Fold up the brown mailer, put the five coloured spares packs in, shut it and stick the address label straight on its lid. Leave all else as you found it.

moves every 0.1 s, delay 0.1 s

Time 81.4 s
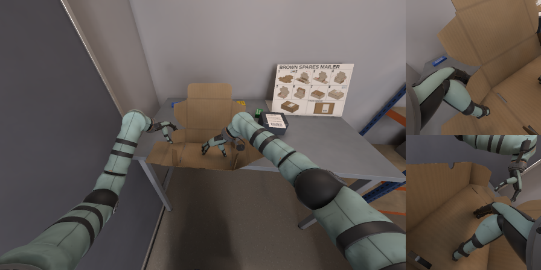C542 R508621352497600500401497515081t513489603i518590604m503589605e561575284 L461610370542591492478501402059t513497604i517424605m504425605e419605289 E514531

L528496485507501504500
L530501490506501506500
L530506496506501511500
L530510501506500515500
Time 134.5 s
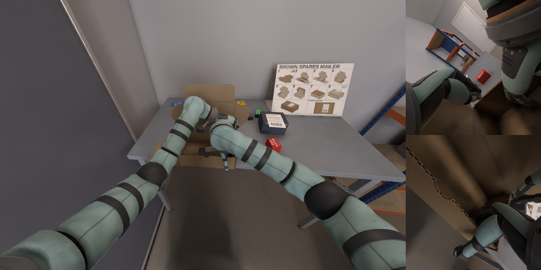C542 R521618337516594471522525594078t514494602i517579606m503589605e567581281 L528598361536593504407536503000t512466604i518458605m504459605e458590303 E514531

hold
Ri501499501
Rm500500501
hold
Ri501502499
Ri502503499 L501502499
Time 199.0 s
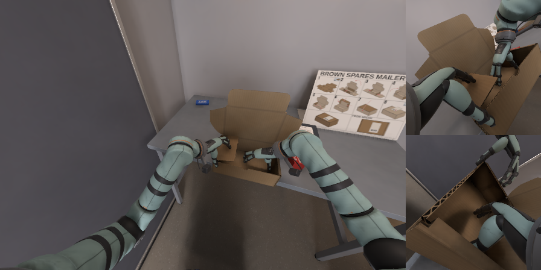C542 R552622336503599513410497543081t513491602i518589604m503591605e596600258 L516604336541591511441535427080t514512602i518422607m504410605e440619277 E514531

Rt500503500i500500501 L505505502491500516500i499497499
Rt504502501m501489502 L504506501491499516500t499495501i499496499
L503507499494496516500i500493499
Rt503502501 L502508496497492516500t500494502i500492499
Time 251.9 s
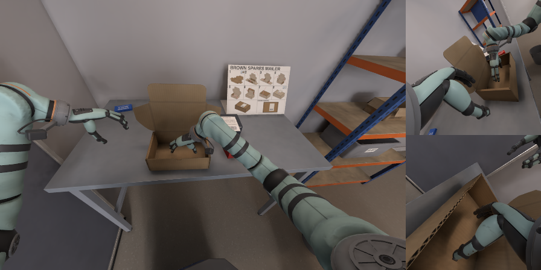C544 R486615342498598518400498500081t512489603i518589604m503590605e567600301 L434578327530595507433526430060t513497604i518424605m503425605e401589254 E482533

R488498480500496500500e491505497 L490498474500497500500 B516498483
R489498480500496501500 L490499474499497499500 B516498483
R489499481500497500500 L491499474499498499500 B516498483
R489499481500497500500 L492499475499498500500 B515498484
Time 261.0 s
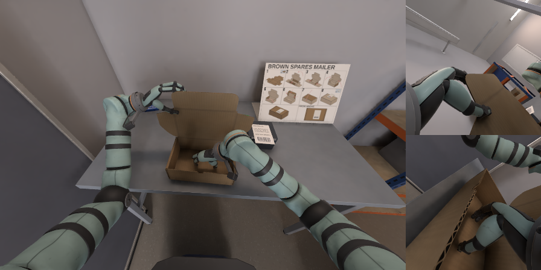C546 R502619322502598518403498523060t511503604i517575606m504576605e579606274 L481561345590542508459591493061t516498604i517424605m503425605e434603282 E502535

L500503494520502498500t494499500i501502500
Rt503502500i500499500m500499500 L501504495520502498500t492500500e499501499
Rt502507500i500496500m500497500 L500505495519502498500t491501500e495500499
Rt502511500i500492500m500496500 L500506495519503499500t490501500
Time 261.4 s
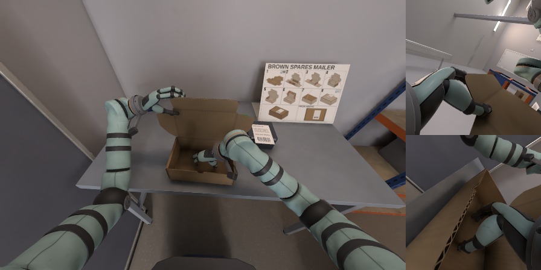C546 R502619323502598518403498524060t511503605i518575606m504576605e579606274 L480562343592536518461590520059t518496604i517423605m503425605e434604281 E502535

Ri500493500 L500507495520503499500t490502500i502503501
Rt502509500i500495500m500499500 L500510495520503499500t490504499
Rt502507500i500497500m500501500 L500513496519503499500t491505499
Rt502505500i500498500 L500517497517502499500t492507499
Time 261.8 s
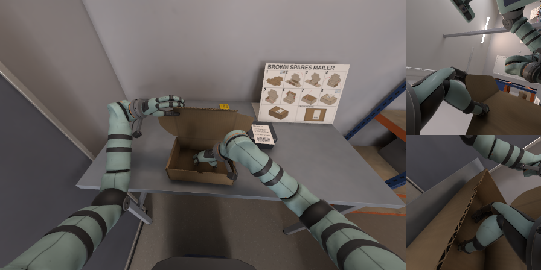C546 R502620323502598518403498524057t511503604i517574605m504572605e579606274 L480565340593528524464581546055t513492605i517424605m503425605e434605281 E502535

Rt502503500i501499500m500502500 L500520497514500499500t494509499
L500522499507498498500t495511499
Rt502502501 L501524501500496497500t497512499i503502500
Ri501500501m500501500 L501523502494493496500t498513498
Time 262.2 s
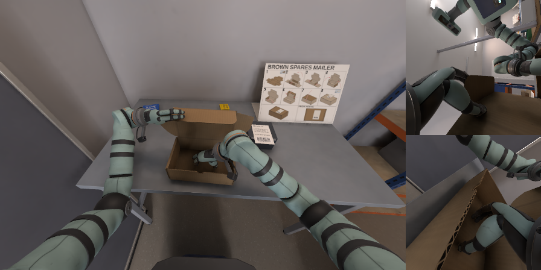C546 R502620323502598518403498524059t511503604i517574605m504574605e579606274 L480573339594521529466572561054t509491605i517424606m503425605e436608278 E502535

L501518503492493496500t499511498i502503500e518513486
Rt502502500 L501501501497499500500t503502500i500503500m500501500e510502499
Rt502501500 L499485500503505504500t503493501i499506501m500503500
L490478500504506505500t503486501i499508501m500505500
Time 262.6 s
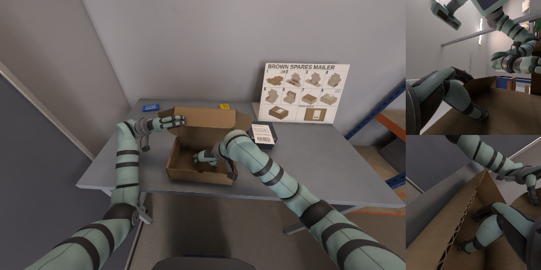C546 R502619323502598518403498524059t511503604i517574606m504575605e579606274 L480578339592518534465577553063t510500604i519423605m503424605e441612273 E502535

Ri500501500 L479477501502505504500
L466481503497503504500t501504499i500500499m500497500
L458487507491500506500i500497499m500496500
L463496510484498512500i500496499
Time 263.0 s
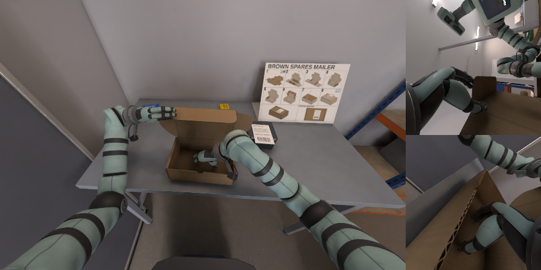C546 R502619322502598518403497523059t511503604i517574606m504575605e579606274 L471569339593524527464574557048t513488605i518428606m503428605e430605279 E502535

L472502512479497517500t500504500i500498500
L480506513477497520500
L484509514476497522500
L485509514475497522500
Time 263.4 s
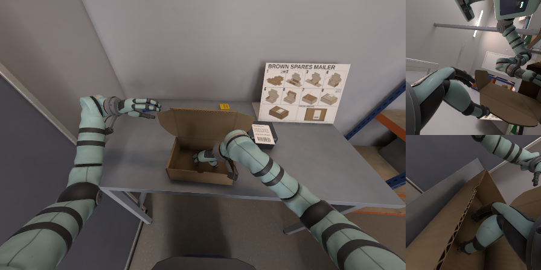C546 R502619322502598518403497523059t511502604i517574606m504575605e579606273 L458571344583552519445576533060t513497604i518424605m503425605e414596282 E502535

L486510514475497522500
L487510514476497522500
L487510515476497522500
L487511515476498522500
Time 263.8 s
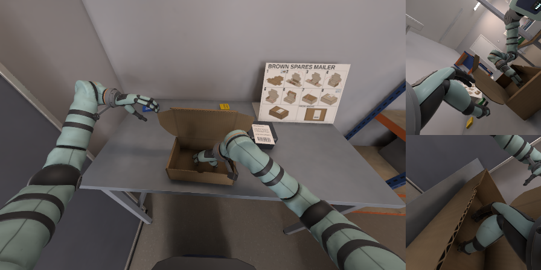C546 R502619322502598518403497523059t511502604i517574606m504575605e579606273 L450577350560580496420560504060t513497605i518424605m503425605e407581288 E502535

L488512514478498521500i500503500
L492509508487498515500i499511502
L498501503i500504501
Li500501500
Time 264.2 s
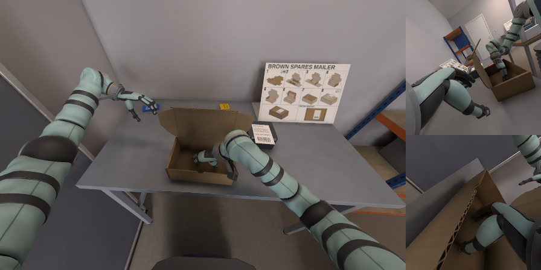C546 R502619322502598518403497523059t511503604i517574606m504575605e579606273 L444581354538588471407535486060t513497605i518424605m503425605e411564296 E502535

hold
L501499499500500500500i500499500
hold
Le505502502
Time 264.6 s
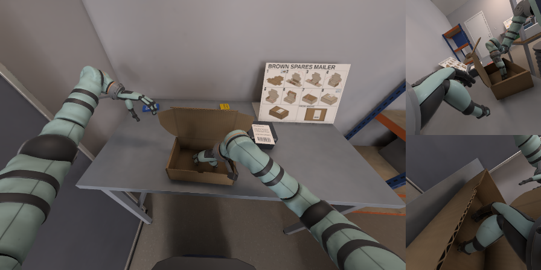C546 R502619322502598518403497523059t511502604i517574606m504575605e579606273 L444581354537588471407534486060t513497605i518425605m503425605e411564296 E502535

Le509505503
hold
Le510504503
hold
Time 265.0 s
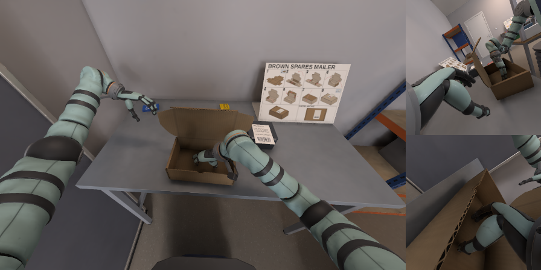C546 R502619322502598518403497523059t511503604i517574606m504575605e579606273 L444581354537588471407534486060t513497605i518424606m503425605e413566296 E502535

hold
hold
L513510498
L524520496500499500500
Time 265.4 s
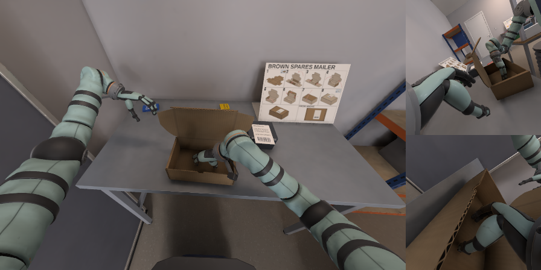C546 R502619322502598518403497523059t511503604i517574606m504575605e579606273 L445582354537588471407534486060t513497605i518424606m503425605e415567297 E502535

L520518490501499500500e504533490
L511512482503498499500e496536484
L503507476505497497500e489536478
L498503472506497497500e487534475
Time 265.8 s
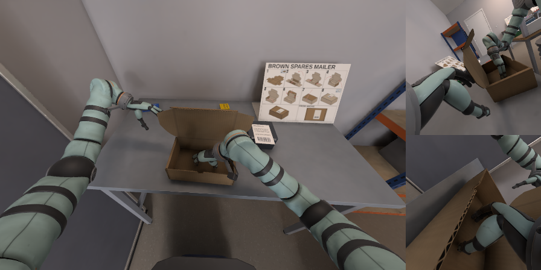C546 R502619322502598518403497523059t511503604i517574606m504575605e579606273 L452589348538589475408535485060t513497605i518424606m503425605e415581292 E502535

L499503471507496496500
L504505472509495495500
L510503474510494495500i501501500
L515501476511493494500i502501500
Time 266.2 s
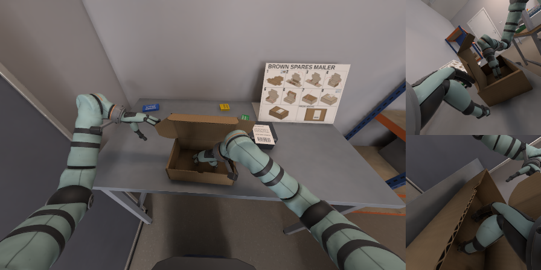C546 R502619322502598518403497523059t511502604i517574606m504575605e579606273 L453591337544589491411543483060t513497605i516424605m503425605e411597279 E502535

L520497482510493493500
L524493488509493492500e528524486
L526492495508493493500e534520490
L526493499509491495500
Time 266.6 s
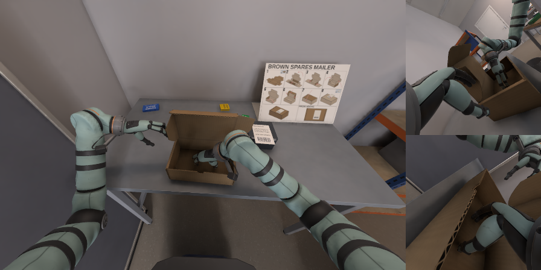C546 R502619322502598518403497523059t511502604i517574606m504575605e579606273 L462589331553584510419554480059t513497605i518427606m503425605e419610270 E502535

L526495502510489497500i501497499e532514490
L525496505510488500500i501497499e526511490
L523498509511487502500i500499500e524509490
L521499511511486502500m500497500e522508490
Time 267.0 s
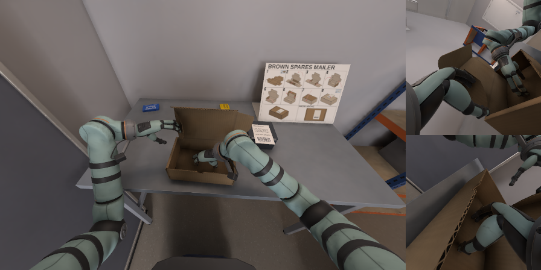C546 R502619322502598518403497523059t511502604i517574606m504575605e579606274 L473587333552579532424560475059t513497605i519424605m503427605e433617265 E502535

L518499512509487502500e517506491
L512500511507491502500i499500500m500496500e505503495
L495501501499503501500m501495500e472496502
L478501490490514499500e447489508
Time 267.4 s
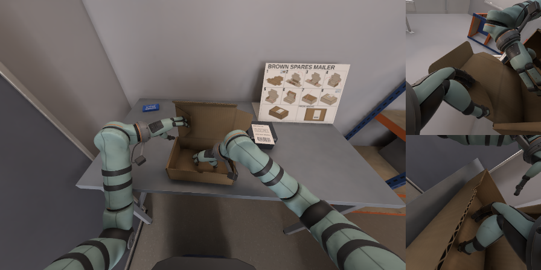C546 R502619322502598518403497524059t511503604i517574606m504575605e579606274 L478587338544576548427561471059t513497605i518424605m503425605e439619262 E502535

L470501486486518498500
L468502488485518498500
L466503496486515501500m499500501
L463504503488512504500m499501500
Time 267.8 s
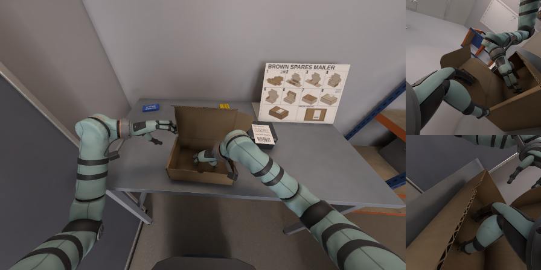C546 R502619322502598518403497524059t511503604i517574606m504575605e579606273 L466589332554582520421558478061t513497605i518424605m504422605e418613265 E502535

L465502497491509505500m499502500
L471499485494506504500e474487495
L478496473496503502500e478496484
L485494469e481501479
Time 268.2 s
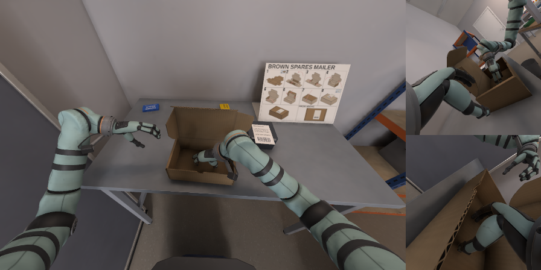C546 R502619322502598518403497523059t511503604i517574606m504575605e579606273 L452590327551586504416550481060t513497605i518424605m503424605e403604266 E502535

L492495479e489501486
hold
hold
hold
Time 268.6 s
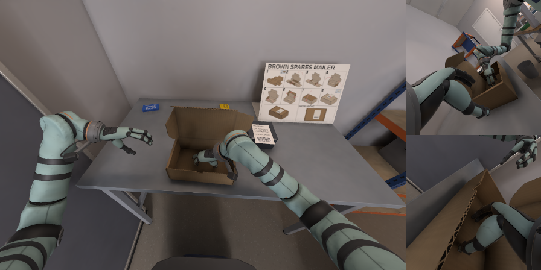C546 R502619322502598518403497524059t510503604i517574606m504575605e579606274 L448588320550586503416550481060t513497605i518424605m503424605e398605260 E502535

hold
L501499499
R503494498
R506473496
R508452493t501500500m500501500e508478518
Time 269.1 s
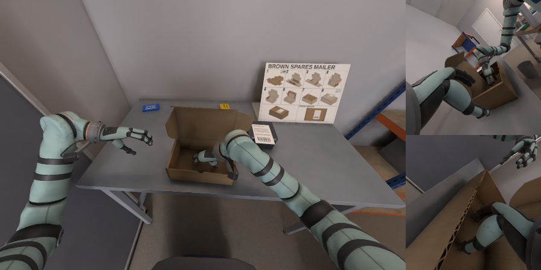C546 R503618322502598517403498524059t512503604i517575606m504575605e580605274 L448588320550586503416550481060t513497605i518424605m503424605e398605259 E502535

R509445491
R515448491499500502500
R526454493497501505500
R537462495495501507500e530483496 L514498498502501504500
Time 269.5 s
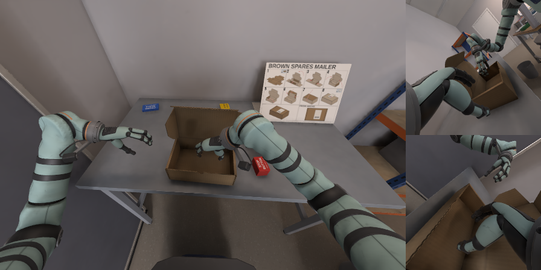C546 R507597319501598518403496524059t512503604i517575606m504576605e585594281 L448588319551586503416550481060t513497605i518424605m503424605e398605259 E502535

R546471496494501509500e534492485 L538497496505502511500
R552477496493501511500e537495478 L554496493507503515500
R554478497493501511500e535496476 L558496492508503516500
R553478497493501511500e532494476 L556500494508503516500
